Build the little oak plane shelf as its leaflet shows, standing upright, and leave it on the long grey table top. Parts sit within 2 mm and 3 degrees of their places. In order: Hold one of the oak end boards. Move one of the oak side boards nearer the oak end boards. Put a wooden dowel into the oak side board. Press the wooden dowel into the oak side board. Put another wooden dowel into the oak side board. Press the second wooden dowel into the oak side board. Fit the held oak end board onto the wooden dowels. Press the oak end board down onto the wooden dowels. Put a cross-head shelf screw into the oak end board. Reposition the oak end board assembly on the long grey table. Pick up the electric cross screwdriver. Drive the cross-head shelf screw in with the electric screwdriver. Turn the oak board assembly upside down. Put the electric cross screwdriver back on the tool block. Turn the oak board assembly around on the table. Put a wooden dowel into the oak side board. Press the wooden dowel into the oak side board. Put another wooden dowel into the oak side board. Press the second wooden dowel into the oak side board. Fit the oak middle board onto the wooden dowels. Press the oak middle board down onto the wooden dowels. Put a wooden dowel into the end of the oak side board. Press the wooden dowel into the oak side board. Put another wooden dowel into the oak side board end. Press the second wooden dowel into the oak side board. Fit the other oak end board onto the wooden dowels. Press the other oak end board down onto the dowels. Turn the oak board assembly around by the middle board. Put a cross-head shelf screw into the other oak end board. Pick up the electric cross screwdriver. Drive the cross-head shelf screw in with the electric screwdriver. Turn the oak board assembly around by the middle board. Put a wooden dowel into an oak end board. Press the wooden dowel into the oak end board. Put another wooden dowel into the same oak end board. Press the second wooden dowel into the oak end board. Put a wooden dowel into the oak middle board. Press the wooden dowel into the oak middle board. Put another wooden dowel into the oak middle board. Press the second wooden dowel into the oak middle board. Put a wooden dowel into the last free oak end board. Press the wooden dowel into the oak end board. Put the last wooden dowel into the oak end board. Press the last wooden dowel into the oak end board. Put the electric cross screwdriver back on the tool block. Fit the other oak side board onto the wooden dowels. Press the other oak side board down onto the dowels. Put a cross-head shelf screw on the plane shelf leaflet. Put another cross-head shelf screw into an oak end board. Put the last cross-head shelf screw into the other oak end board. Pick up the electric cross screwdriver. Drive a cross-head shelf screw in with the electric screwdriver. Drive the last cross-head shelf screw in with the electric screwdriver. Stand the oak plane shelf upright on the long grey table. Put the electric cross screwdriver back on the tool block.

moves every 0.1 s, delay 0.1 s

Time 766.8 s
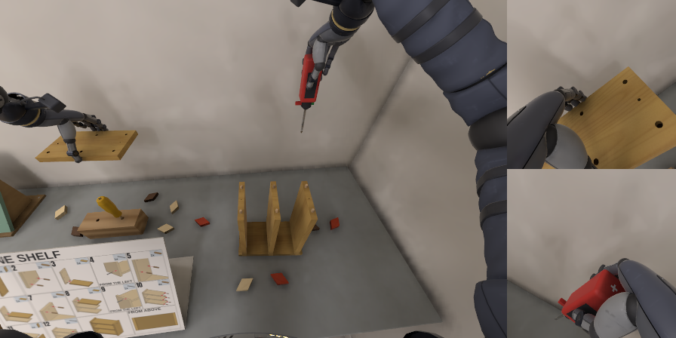C547 R537546369500600500493500600034t525529622i523579625m504578625r488565620l473573609e597538304 L384583351500600498502498400096t515512621i521382617m504382617r488382614l472389597e363545250 E500547

L553482498500503500500
L554482498501504500500
L553483498501503500500
L552482498501503499500e511481521
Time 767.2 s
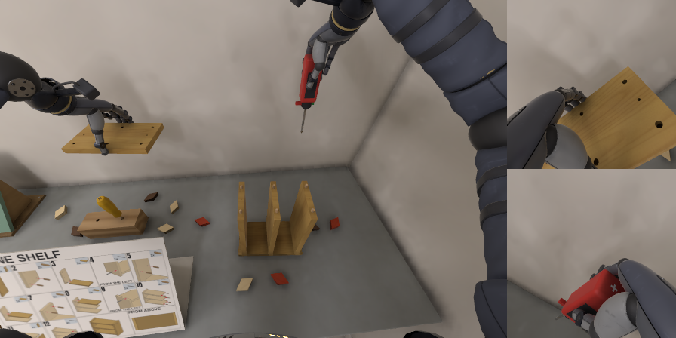C547 R537546369500600500493500600034t525529622i523579625m504578625r488565620l473573609e597538304 L408576351499600499497499400096t515512621i521383617m504382617r488382614l472389597e365539257 E500547

L552482498500503499500e514477523
L551482498500503500500
L546485498500503500500
L537488498500503500500
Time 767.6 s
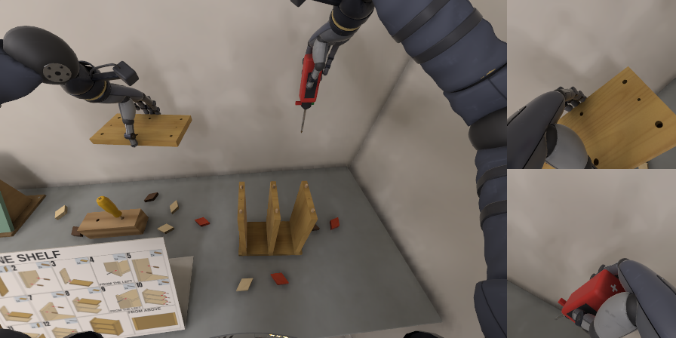C547 R537546369500600500493500600034t525529622i523579625m504578625r488565620l473573609e597538304 L430568350500600500493500400096t515512621i521383617m504382617r488382614l472389597e371531267 E500547

L521492499
hold
L499499499501500499500
Lt499477503m500505501r501502501
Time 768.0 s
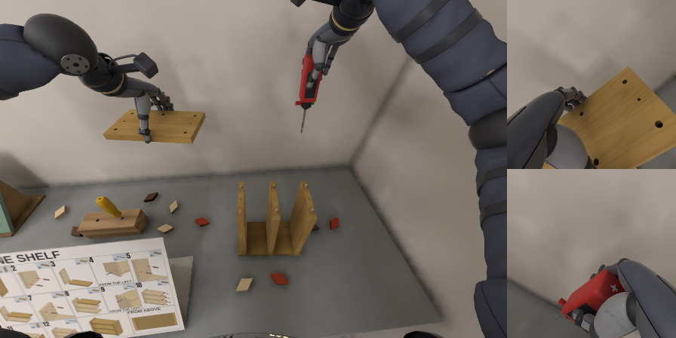C547 R537546369500600500493500600034t525529622i523579625m504578625r488565620l473573609e596538304 L438566350500600500491500400096t516512621i521383617m504382617r488382614l472389597e375527273 E500547

hold
L501498499500500499500
L504497501500500493500
L506495502499499486500
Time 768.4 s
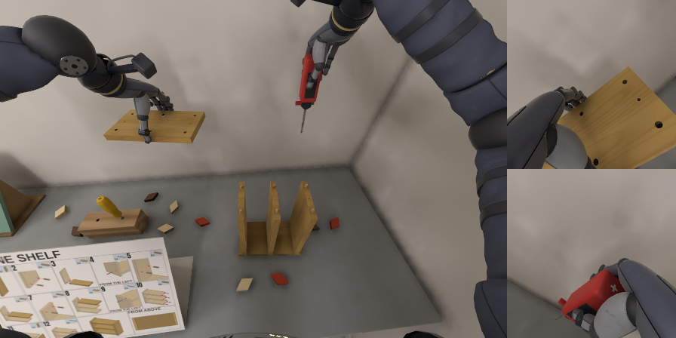C547 R537546369500600500493500600034t525529622i523579625m504578625r488565620l473573609e597538304 L438566350502600500491500400096t515512621i521383617m504382617r488382614l472389597e375527272 E500547

L507495503499499481500
L508494504500499478500e492511491
L509495504499499477500e492511491
L509495504499499476500e493514493
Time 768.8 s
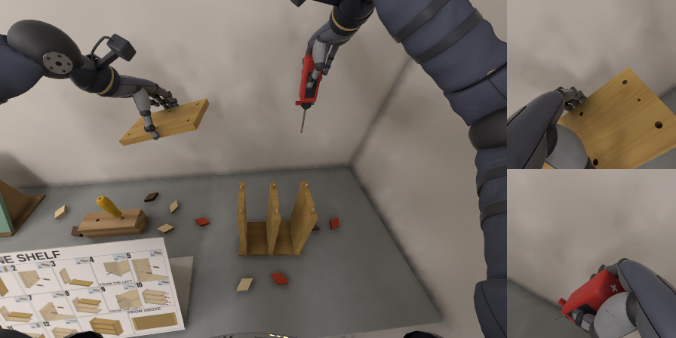C547 R537546369500600500493500600034t525529622i523579625m504578625r488565620l473573609e597538304 L443564352532595499492501400096t515512621i521383617m504382617r488382614l472389597e372531270 E500547

L510496504499499476500e493515493
L510496503499499477500e495514495
L510496503499499477500e495514495
L510496504499499477500t501476504i500514505m501504501r500503502e496513496
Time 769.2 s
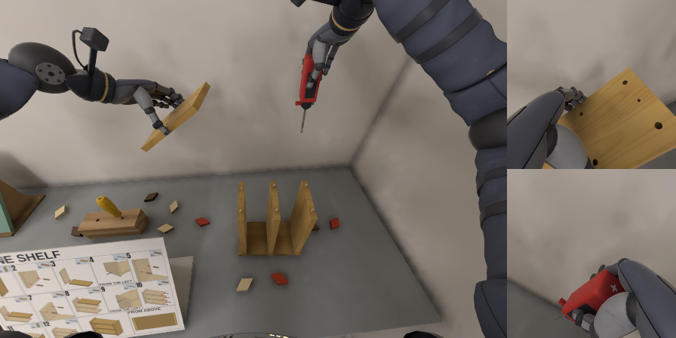C547 R537546369500600500493500600034t525529622i523579625m504578625r488565620l473573609e597538304 L449562354563578498494502400096t514512621i521383617m504382617r488382614l472389597e369538267 E500547

L510497504499499477500e496513496
L511498503499499477500
L512497503499499476500t503476504m500504501r499504502
L512497504499499476500
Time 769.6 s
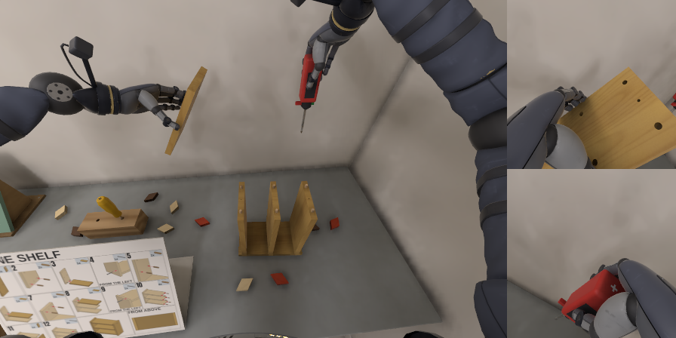C547 R537546369500600500493500600034t525529622i523579625m504578625r488565620l473573609e597538304 L455560356586551498496502400096t514512621i521383617m504382617r488382614l472389597e368544266 E500547

L511498504499499477500
L512498504499499477500
L513498504499499477500
L513498503499499477500
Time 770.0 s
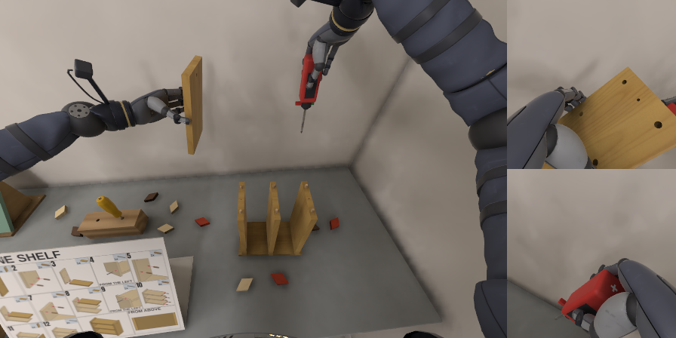C547 R537546369500600500493500600034t525529622i523579625m504578625r488565620l473573609e597538304 L460558359598518498498501400096t515512621i520383617m504382617r487382615l472389597e368554268 E500547

L511498503499499480500e509544505
L509498502499499484500
L504498500500499490500
L501498499500500496500
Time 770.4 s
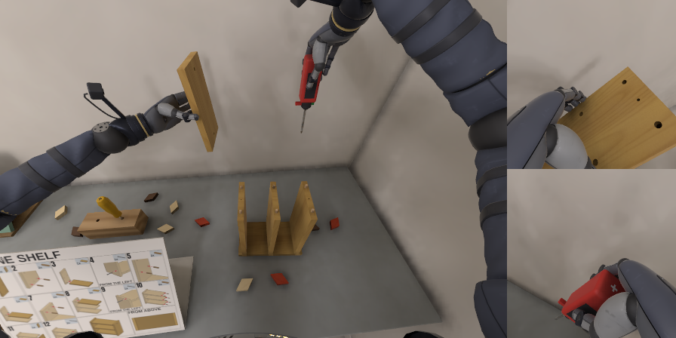C547 R537546369500600500493500600034t525529622i523579625m504578625r488565620l473573609e597538304 L465557360600491500500500400096t515512621i520383617m504382617r487382615l472389597e372571270 E500547

hold
hold
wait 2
B500500502
B500500508
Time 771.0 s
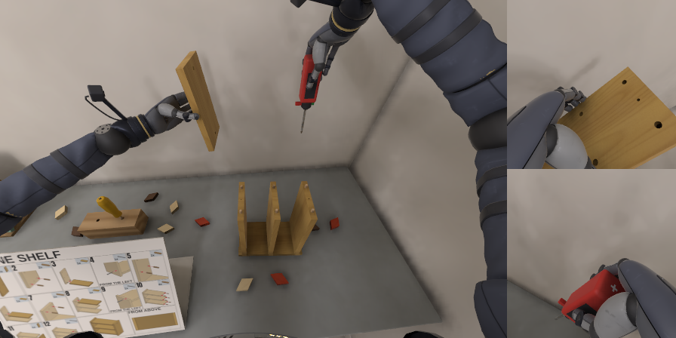C547 R537546369500600500493500600034t525529622i523579625m504578625r488565620l473573609e597538304 L465557360599490500500500400096t515512621i520383617m504382617r487382615l472389597e373573271 E500547

B500500518
B500500527
R497498499 Lt502475504i500513505r501503502 B500500536
B500500544
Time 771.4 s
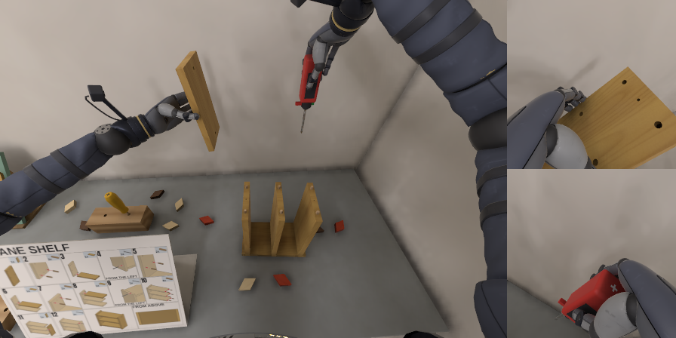C547 R537546369500600500493500600034t525529622i523579625m504578625r488565620l473573609e596538304 L465557360599490500500500400096t515512621i520383617m504382617r487382615l472389597e372573271 E500547

L498499498 B500500551
R499498499 Lt502475504m500504501r500505502 B500500557
B500500564
B500500569
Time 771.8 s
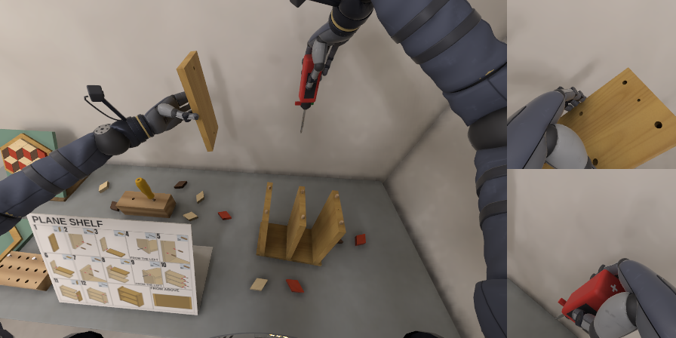C547 R537546369500600500493500600034t525529622i523579625m504578625r488565620l473573609e596538304 L464557360599490500500500400096t515512621i520382616m504381617r488382615l472389597e372573270 E500547

L498499499 B500500573
B500500576
R499498498 B500500579
B500500580
